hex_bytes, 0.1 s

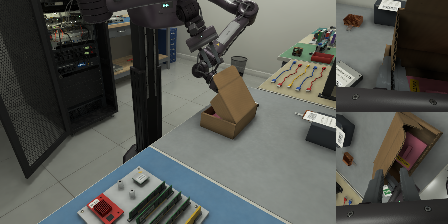R 174 265 835, 50 84 -19, -85 52 5, 24. L 312 429 897, 76 31 -57, -59 -4 -80, 2. Base. Camera 520, 0 50 87, 100 0 0

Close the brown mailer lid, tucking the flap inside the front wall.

80273D8637EC73D9206A5800800800800800800F83800800800
